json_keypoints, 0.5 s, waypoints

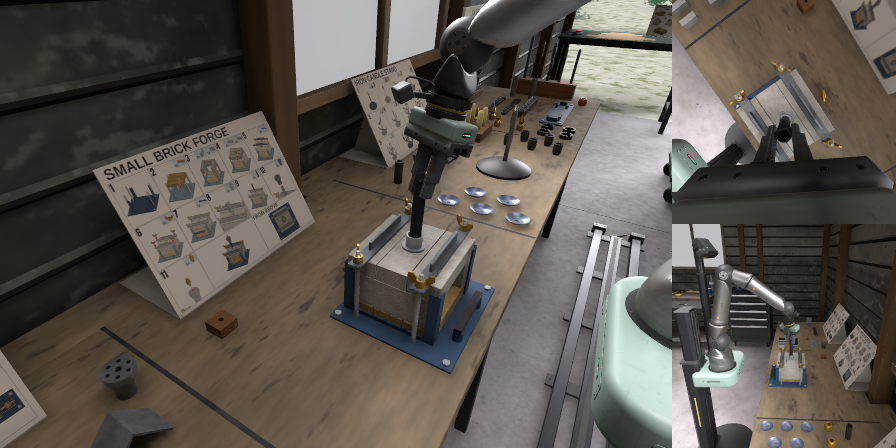R 457 52 245, 12 21 -97, 85 -52 0, 20. Base. Camera 252 665 556, 44 -73 -52, -86 -52 0
{"arm": {"points": [442.2, 27.7, 361.3, 439.9, 62.9, 244.9, 474.1, 42.0, 244.8]}, "base": [0.0, 0.0, 0.000]}

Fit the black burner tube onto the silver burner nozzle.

{"arm": {"points": [442.4, 27.6, 355.0, 448.5, 57.6, 238.6, 465.7, 47.4, 238.5]}, "base": [0.0, -0.6, 0.000]}
